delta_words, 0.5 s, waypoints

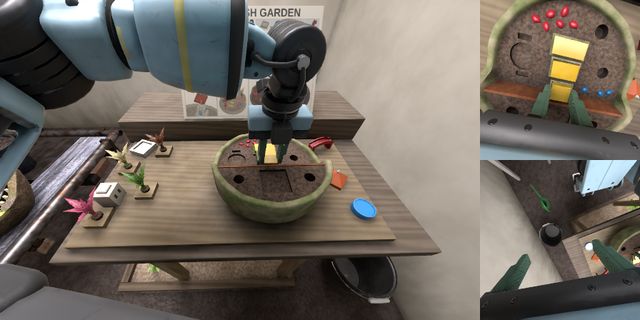R 394 7 -23, 0 100 0, -99 0 15, 110. L 71 266 264, 0 100 1, 100 0 3, 31. Base. Head 9 46. Camera 378, 0 72 69, 100 0 0

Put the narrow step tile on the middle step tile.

R right 0 L right 0 tipnear 1 open 15 B500500500
